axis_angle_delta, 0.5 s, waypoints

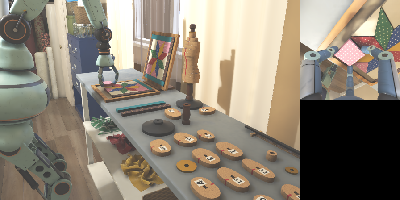R 371 37 40, 0 -1 -100, 25 -97 0, 66, tips 0 -41 146, 35 20 147, -36 20 147. Base. Camera 22 -1235 394, 41 85 -33, 90 -43 -1

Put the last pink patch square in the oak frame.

position: 0.0 0.1 -0.6; rotation: 0.78 -0.52 0.36 0.4; gripper: 6.3; thumb: 0.0 0.1 0.0; index: -0.2 -0.1 0.0; middle: 0.3 -0.1 -0.1
base: 0.0 0.0 0.0
